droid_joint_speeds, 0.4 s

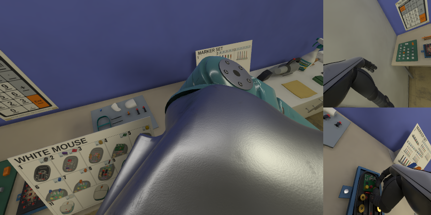R joints -65 1 20 131 -20 -54 83, 38 -430 835, 0 0 -100, 21 -98 0, 0, tips 17 35 106, 20 54 107, 7 45 63. L joints 21 78 19 113 79 -93 19, 399 459 1239, 0 0 -100, -100 0 0, 96, tips 15 12 123, 21 -106 124, 4 -106 125. Torso joints 405. Base. Head -69 51. Camera 66 -71 1455, 23 -59 -78, -93 -36 0

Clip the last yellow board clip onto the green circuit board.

[-0.02, 0.00, 0.01, 0.04, 0.02, -0.02, -0.01, 1.00, -0.001, -0.008, 0.005, -0.001, 0.008, 0.005, 0.000, -0.002, 0.005, 0.00, 0.00, 0.00, 0.00, 0.00, 0.00, 0.00, 0.00, 0.000, 0.000, 0.000, 0.000, 0.000, 0.000, 0.000, 0.000, 0.000, 0.001, 0.000, 0.000, 0.000, 0.00, 0.00]
